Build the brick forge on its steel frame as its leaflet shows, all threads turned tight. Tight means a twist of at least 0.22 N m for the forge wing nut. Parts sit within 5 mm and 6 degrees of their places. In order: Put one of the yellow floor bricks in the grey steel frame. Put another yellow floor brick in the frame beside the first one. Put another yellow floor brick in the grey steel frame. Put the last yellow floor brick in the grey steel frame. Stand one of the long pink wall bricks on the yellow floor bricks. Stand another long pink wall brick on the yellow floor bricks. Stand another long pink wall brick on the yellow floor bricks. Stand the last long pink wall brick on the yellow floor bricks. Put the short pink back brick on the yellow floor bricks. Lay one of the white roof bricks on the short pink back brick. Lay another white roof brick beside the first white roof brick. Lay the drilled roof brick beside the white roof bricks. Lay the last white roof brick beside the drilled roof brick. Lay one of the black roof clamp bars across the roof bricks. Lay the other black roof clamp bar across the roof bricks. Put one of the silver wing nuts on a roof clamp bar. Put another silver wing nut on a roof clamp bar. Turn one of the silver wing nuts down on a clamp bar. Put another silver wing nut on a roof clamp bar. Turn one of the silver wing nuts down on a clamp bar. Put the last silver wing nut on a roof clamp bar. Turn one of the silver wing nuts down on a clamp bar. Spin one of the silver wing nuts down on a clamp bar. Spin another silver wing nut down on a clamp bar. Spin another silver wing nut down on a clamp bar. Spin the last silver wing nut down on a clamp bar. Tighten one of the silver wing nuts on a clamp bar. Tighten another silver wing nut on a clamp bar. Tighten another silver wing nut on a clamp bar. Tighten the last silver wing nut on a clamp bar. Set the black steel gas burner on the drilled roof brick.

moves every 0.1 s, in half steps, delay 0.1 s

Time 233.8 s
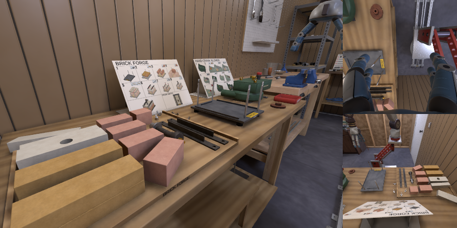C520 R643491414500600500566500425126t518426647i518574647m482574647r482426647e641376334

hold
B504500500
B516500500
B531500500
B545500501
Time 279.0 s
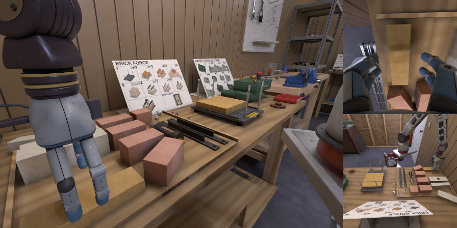C520 R462550301500600500434500575089t518448647i518553647m482553646r482447646e513407299

R507534505t500510500i500490500m500489500r500511500
R504526503i500489500m500489500r500511500
R502512500t500504500i500488500m500489500r500511500
R500506500t500504500i500488500m500488500r500511500
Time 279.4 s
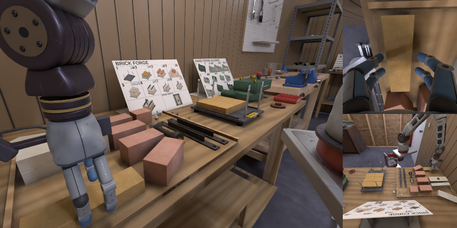C520 R464557302499600501434499575066t518459647i518541647m482540646r482460646e510410300

Rt500506500i500489500m500494500r500510500
Rt500508500i500495500m500495500r500499500
Rt500505500i500501500m500501500r500499500
Rt500505499i500490498m500491499r500510499
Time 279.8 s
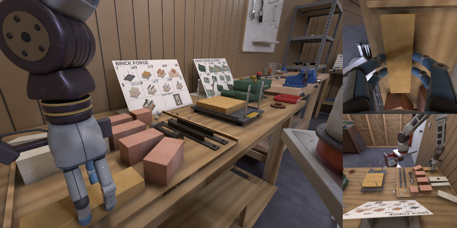C520 R464557302499600501434499575054t518464647i518534647m482534647r482463647e509410300

Rt500516496i500474492m500475493r500527493
Rt500527491i500460484m500461485r500540485
Rt500529490i500457482m500458483r500543483
R500494500m500459483
R500472500i500458483
R500442502
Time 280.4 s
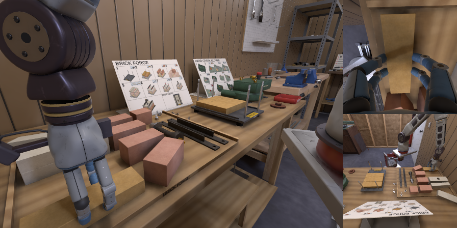C520 R464557302499600501434499575050t518466646i518532646m482532646r482466646e511409300

R507414509
R519402523
R541422545502500502500
R558454568
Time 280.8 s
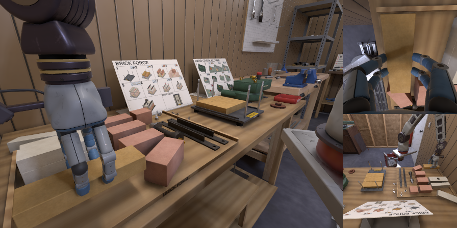C520 R466539306499600501434498575050t518466646i518532646m482532646r482466646e526398302

R568476578502500500500
R570482580502500500500
R570484580504500503500
R570484580
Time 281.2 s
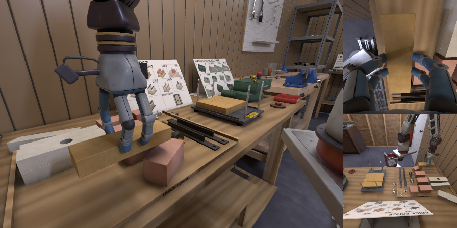C520 R481534323497600502434496575050t518466646i518532646m482532646r482466646e537393309

R570484580504500501500
R570484582
R570484580504500501500
R570484580
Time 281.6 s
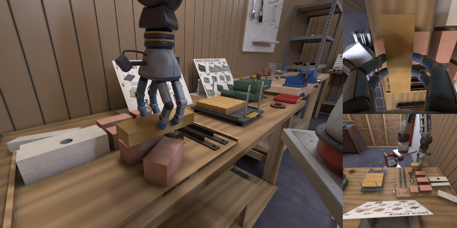C520 R497531341496600504434494575050t518466646i518532646m482532646r482466646e548389315

R570484582502500502500
R570484582504500503500
R570484580
R570484580504500501500
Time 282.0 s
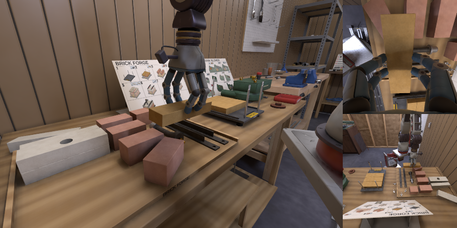C520 R512529358494600506435492575050t518466646i518532646m482532646r482466646e557388319

R567484584
R568484582504500501500
R570484582
R570482582504502501500
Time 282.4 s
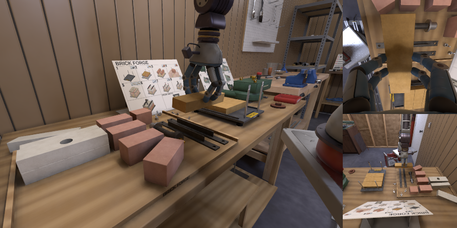C520 R528526376493599507435490575050t518466646i518532646m482532646r482466646e564387324

R569484584
R569482584504500503500
R569484584
R570484582504500501500
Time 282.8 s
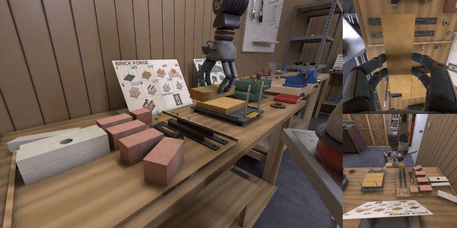C520 R543523394491599509435487575050t518466646i518532646m482532646r482466646e570389331

R569484584504500501500
R569484584
R569490584502500500500
R570496582504500503500
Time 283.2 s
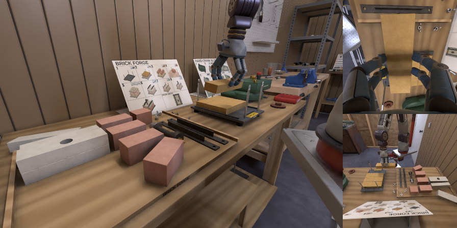C520 R559521412490599510435486575050t518466646i518532646m482532646r482466646e576392340

R568508580
R565520575504502501500
R551520561
R536512542502500500500
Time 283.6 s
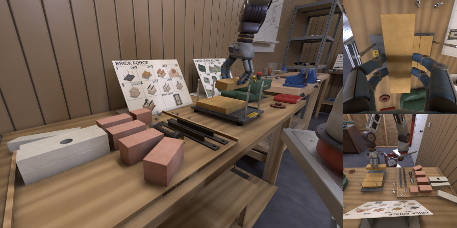C520 R573524429489599512436483575050t518466646i518532646m482532646r482466646e581398352

R519502523
hold
R500496500
hold
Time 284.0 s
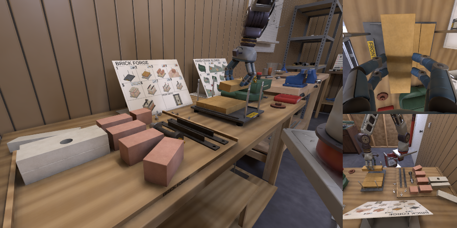C520 R577526433488599513436483575050t518466646i518532646m482532646r482466646e582399355

R503498496502500500500
R515502482504500503500
R530512464507500505500
R538530453507500505500
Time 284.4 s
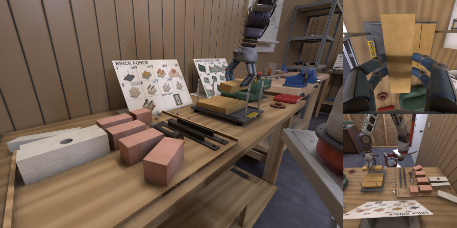C520 R579527431487598515436481574050t518466646i518532646m482532646r482466646e585398353

R538548455508500503500
R525562472
R512566488
R503554496
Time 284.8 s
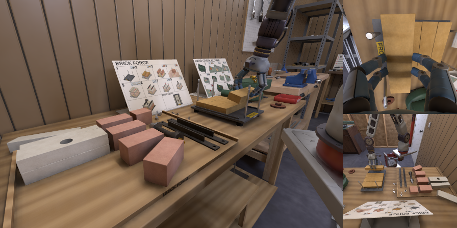C520 R585539423485597519436476573050t518466646i518532646m482532646r482466646e588402357

R503536496
R500526500
R498524502
R498520502
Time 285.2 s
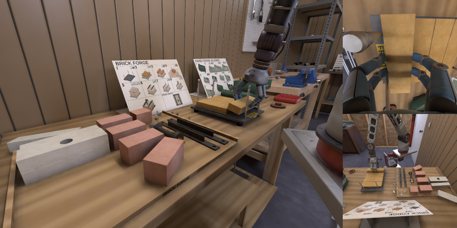C520 R586548423485597519436476573050t518466646i518532646m482532646r482466646e589406363

R498516500
R500508500
R500500500
hold
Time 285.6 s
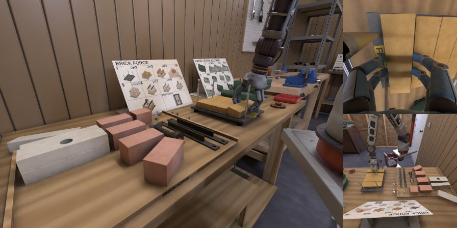C520 R585551423485597519436476573050t518466646i518532646m482532646r482466646e589407365

hold
R500504502t500515496i500477494m500478494r500523494
R500506502502500502500t500499500i500499500m500499500r500501500
R500502500i500501500m500501500r500499500
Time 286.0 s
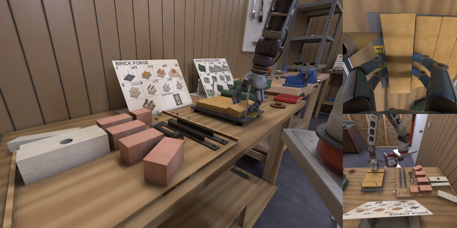C520 R585551423485597519436476573052t518465646i518533646m482533646r482465646e589407365

R500494500
R500472500500500500500t500499500
R500446500i500501500m500501500r500500501
R500420500t500495500i500506500m500506500r500496500
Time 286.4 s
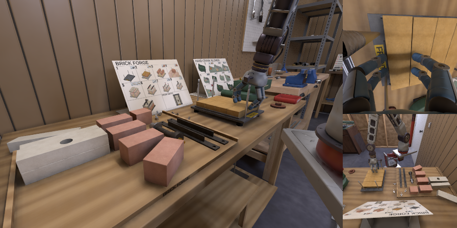C520 R585545423485597519436476573054t518464646i518534646m482534646r482464646e589404360

R500404500t500492500i500509500m500509500r500492500
R500396498t500490500i500511500m500511500r500490499
R496400497t500489500i500512500m500512500r500488500
R477414490498500500500t500489500i500512500m500512500r500488500
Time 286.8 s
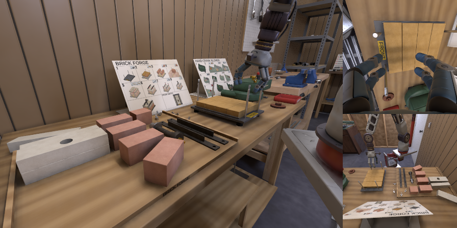C520 R585523423485597519436475573077t518453646i518546646m482546646r482454646e587394345

R455434479496500497500t500493500
R432464467496500497500r500496500
R416490458496500497500
R406506456494500497500
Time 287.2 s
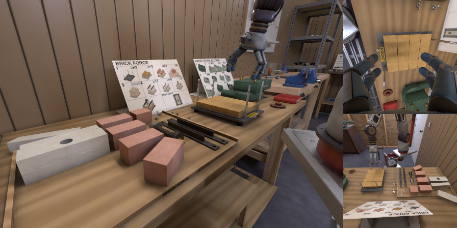C520 R571514416487598517436478574092t518446646i518554646m482554646r482446647e581389335

R406510456494500497500
R408516457496498497500
R410520455496498497500
R410524457496500497500
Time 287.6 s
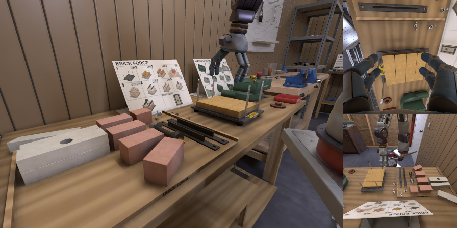C520 R551518407490598514435483574092t518446646i518554646m482554646r482446647e573389332

R410526455494500497500
R410526457
R410526457496500499500
R410524457494500499500
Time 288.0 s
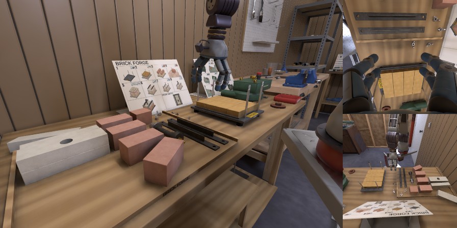C520 R531523397492599511435486575092t518446646i518554646m482554646r482446647e564390333

R408524457494500497500
R408524457496500497500
R410524457496500497500
R410524457494500499500
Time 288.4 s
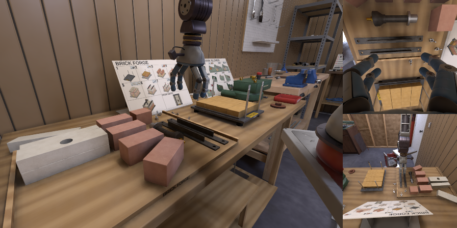C520 R510529387495600508435491575092t518446646i518554646m482554646r482446647e552393334

R410526457494500499500
R409526459496500497500
R410524457496498497500
R408524457496500499500
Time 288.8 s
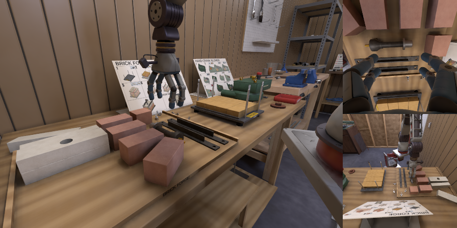C520 R490534378497600505434495575092t518446646i518554646m482554646r482446647e538399334

R408524457496500499500
R410526457494500497500
R415524460494500497500
R430520468
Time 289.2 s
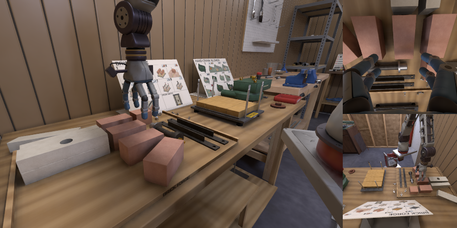C520 R471540368500600501435499576092t518446646i518554646m482554646r482446647e525406333

R451512478
R476506488
R492502497498500500500
hold
